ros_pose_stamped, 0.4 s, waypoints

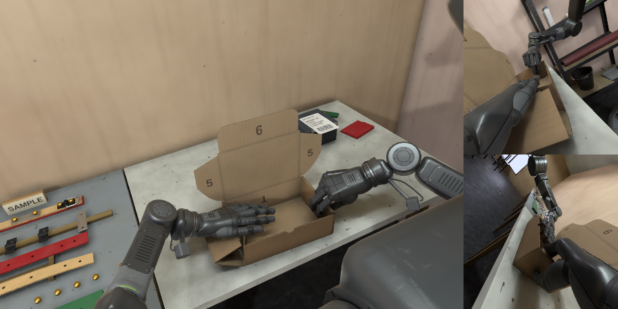R 442 -138 39, 35 32 -88, 8 93 37, 7, tips 16 35 123, 23 56 124, 6 58 124, -11 44 58, -22 41 51. L 461 73 6, -17 -39 -90, -4 92 -39, 28, tips 52 -104 75, 26 -141 101, 4 -153 102, -18 -145 97, -40 -122 86. Base. Camera -41 252 658, 77 -27 -58, -40 -91 -10
right_pose: {position: {x: 0.4417, y: -0.1376, z: 0.0386}, orientation: {x: 0.072, y: 0.967, z: 0.176, w: 0.168}}
right_gripper: {position: 0.0071}
right_thumb: {thumb_x: 0.0158, thumb_y: 0.0352, thumb_z: 0.1234}
right_index: {index_x: 0.0234, index_y: 0.0562, index_z: 0.1239}
right_middle: {middle_x: 0.0064, middle_y: 0.0583, middle_z: 0.1240}
right_ring: {ring_x: -0.0106, ring_y: 0.0437, ring_z: 0.0577}
right_little: {little_x: -0.0217, little_y: 0.0413, little_z: 0.0512}
left_pose: {position: {x: 0.4606, y: 0.0726, z: 0.0055}, orientation: {x: 0.003, y: -0.975, z: 0.201, w: 0.089}}
left_gripper: {position: 0.0276}
left_thumb: {thumb_x: 0.0522, thumb_y: -0.1043, thumb_z: 0.0748}
left_index: {index_x: 0.0261, index_y: -0.1406, index_z: 0.1006}
left_middle: {middle_x: 0.0044, middle_y: -0.1533, middle_z: 0.1015}
left_ring: {ring_x: -0.0176, ring_y: -0.1447, ring_z: 0.0972}
left_little: {little_x: -0.0400, little_y: -0.1222, little_z: 0.0859}
base: {forward: 0.0000, left: 0.0000, turn_left: 0.000}

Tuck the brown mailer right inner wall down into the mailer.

right_pose: {position: {x: 0.4401, y: -0.1449, z: 0.0345}, orientation: {x: 0.076, y: 0.965, z: 0.193, w: 0.159}}
right_gripper: {position: 0.0000}
right_thumb: {thumb_x: 0.0157, thumb_y: 0.0486, thumb_z: 0.1186}
right_index: {index_x: 0.0226, index_y: 0.0529, index_z: 0.1232}
right_middle: {middle_x: 0.0055, middle_y: 0.0531, middle_z: 0.1224}
right_ring: {ring_x: -0.0107, ring_y: 0.0435, ring_z: 0.0559}
right_little: {little_x: -0.0211, little_y: 0.0410, little_z: 0.0514}
left_pose: {position: {x: 0.4573, y: 0.0755, z: -0.0031}, orientation: {x: 0.005, y: -0.975, z: 0.198, w: 0.098}}
left_gripper: {position: 0.0279}
left_thumb: {thumb_x: 0.0524, thumb_y: -0.1045, thumb_z: 0.0744}
left_index: {index_x: 0.0271, index_y: -0.1437, index_z: 0.0965}
left_middle: {middle_x: 0.0045, middle_y: -0.1538, middle_z: 0.1020}
left_ring: {ring_x: -0.0179, ring_y: -0.1448, ring_z: 0.0974}
left_little: {little_x: -0.0400, little_y: -0.1229, little_z: 0.0852}
